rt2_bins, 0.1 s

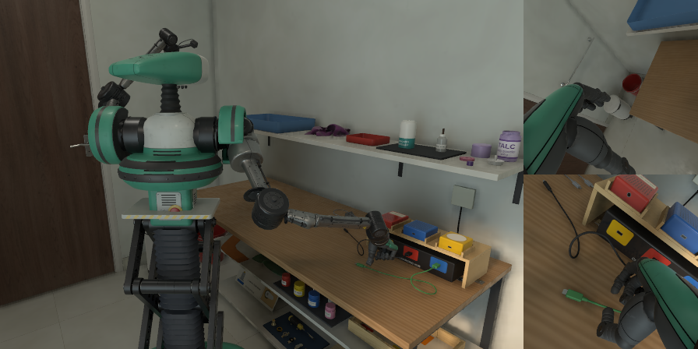R -35 -683 33, 11 12 -99, 71 -70 0, 11, tips 17 28 106, 18 66 108, 6 43 74, -10 40 66, -21 39 59. L 484 77 625, 0 0 -100, -100 0 0, 96, tips 15 12 123, 21 -106 124, 4 -106 125, -13 -107 122, -28 -104 102. Base. Camera -1097 -320 636, 97 2 -26, 2 -100 -1

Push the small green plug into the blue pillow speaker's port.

0 131 130 125 128 128 128 224 128 128 128 128 128 128 128 128 128 128 128 128 128 128 128 128 128 128 128 128 128 0 128 128 128 128 128 128 128 128 128 128 128 128 128 128 128 128 128 128
